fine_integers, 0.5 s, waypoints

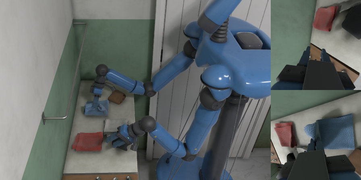R 646 -129 872, 22 26 -94, 0 -96 -27, 9. L 534 227 936, 76 -9 -64, -64 0 -77, 39. Base. Camera 475 1187 2014, -4 -79 -62, -100 4 2
64629,-12948,87249,-28510,460,-3200,882,53428,22653,93631,-16922,17599,-8836,3875,0,0,0

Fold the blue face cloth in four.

64519,-17451,86932,-26186,848,-2878,597,53425,22658,93632,-16922,17596,-8832,3875,-20,8,-4
